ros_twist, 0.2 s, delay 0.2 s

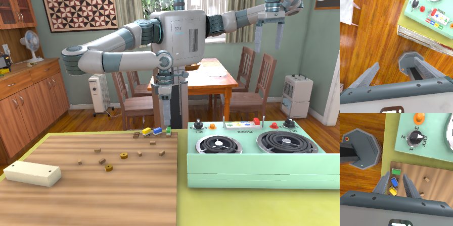R 448 -306 87, 0 0 -100, 87 -50 0, 49. L 459 262 330, 0 0 -100, 0 -100 0, 128. Base. Camera 1249 -692 507, -82 41 -40, 47 88 -5

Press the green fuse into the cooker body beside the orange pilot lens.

right_twist: {linear: {x: 0.000, y: 0.000, z: 0.000}, angular: {x: 0.00, y: 0.00, z: 0.02}}
right_gripper: {position: 0.049}
left_twist: {linear: {x: 0.000, y: 0.000, z: 0.000}, angular: {x: 0.00, y: 0.00, z: 0.00}}
left_gripper: {position: 0.128}
cmd_vel: {linear: {x: 0.000, y: 0.000}, angular: {z: 0.00}}
